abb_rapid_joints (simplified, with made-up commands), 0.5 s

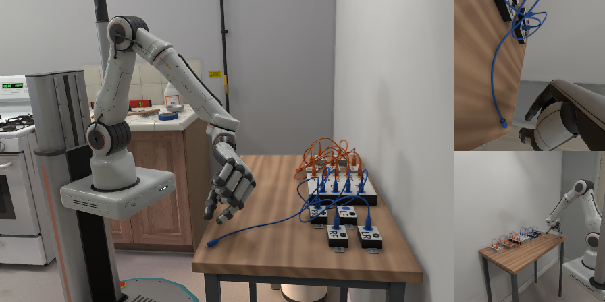R joints -5 16 122 -106 62 54, 595 -181 936, -15 -77 -62, 97 -24 8, 7, tips 21 46 176, 22 87 178, 9 62 105, -14 57 94, -30 55 85. Torso joints 468. Base. Camera 1065 -902 1347, -49 83 -28, 87 50 -6
MoveAbsJ [-4.6,16.2,121.9,-106.4,61.6,54.2], v10, fine, tool0;
g_MoveTo 6.8;
Set_thumb [21.3,46.2,176.3];
Set_index [22.3,86.7,178.1];
Set_middle [9.3,61.8,105.4];
Set_ring [-13.9,57.2,93.7];
Set_little [-30.1,55.4,84.6];
Set_torso [467.9];
Set_base [0.0,0.0,0.0];

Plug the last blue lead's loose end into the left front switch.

MoveAbsJ [-4.8,20.9,123.4,-113.7,63.7,57.5], v80, fine, tool0;
g_MoveTo 7.3;
Set_thumb [21.4,46.0,176.3];
Set_index [22.4,87.4,178.4];
Set_middle [9.2,62.2,105.0];
Set_ring [-14.0,57.9,93.1];
Set_little [-29.7,55.4,84.4];
Set_base [-0.1,-0.2,0.0];
